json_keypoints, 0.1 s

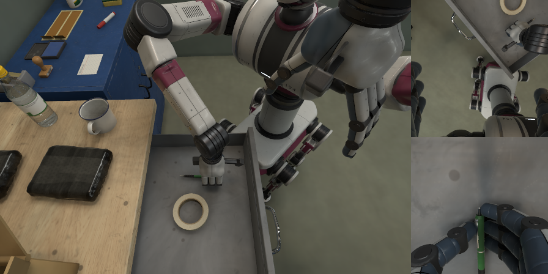R 523 32 18, 0 0 -100, 71 70 0, 6, tips 0 -12 145, 23 10 147, 0 12 147, -23 11 147. L 475 198 464, 0 0 -100, 0 -100 0, 126, tips 0 76 145, 23 -74 147, 0 -74 147, -23 -74 147. Camera 737 239 724, -37 -40 -84, -70 71 -3
{"right": {"points": [523.6, 32.1, 138.5, 514.3, 23.0, 18.5, 532.5, 41.1, 18.4], "thumb": [0.0, -11.8, 144.7], "index": [23.0, 10.4, 146.5], "middle": [0.0, 11.6, 146.9], "ring": [-23.0, 11.0, 146.8]}, "left": {"points": [474.8, 197.6, 583.6, 475.0, 124.6, 463.6, 474.8, 270.7, 463.6], "thumb": [0.0, 75.7, 144.9], "index": [23.0, -74.1, 146.5], "middle": [0.0, -74.1, 146.5], "ring": [-23.0, -74.1, 146.5]}}

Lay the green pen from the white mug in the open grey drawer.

{"right": {"points": [523.9, 31.8, 136.2, 514.9, 22.8, 16.2, 533.1, 40.9, 16.2], "thumb": [0.0, -12.8, 144.7], "index": [23.0, 11.4, 146.5], "middle": [0.0, 12.6, 146.9], "ring": [-23.0, 12.0, 146.8]}, "left": {"points": [474.3, 197.5, 583.8, 474.5, 124.5, 463.8, 474.4, 270.6, 463.8]}}
